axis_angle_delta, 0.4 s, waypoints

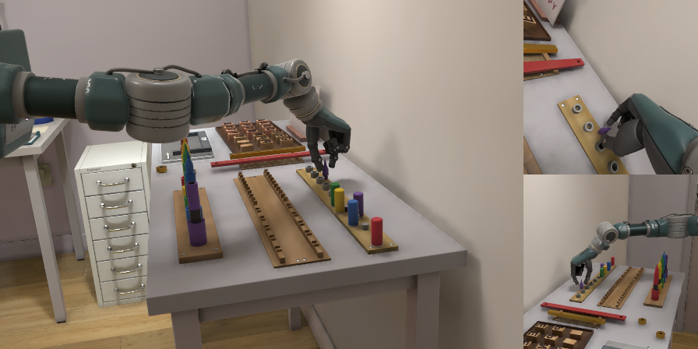R 698 125 845, 0 -1 -100, 84 55 0, 9, tips 15 30 124, 15 64 126, 7 44 74, -10 40 66, -22 39 60. Base. Camera 526 -985 1177, 3 95 -30, 100 -5 -7

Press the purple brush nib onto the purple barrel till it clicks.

position: -0.1 0.0 -0.2; gripper: 0.3; thumb: 0.0 0.4 0.0; index: 0.0 -0.5 0.0; middle: 0.0 0.0 0.0; ring: 0.0 0.0 -0.1; little: 0.0 0.0 0.0
base: 0.0 0.0 0.0
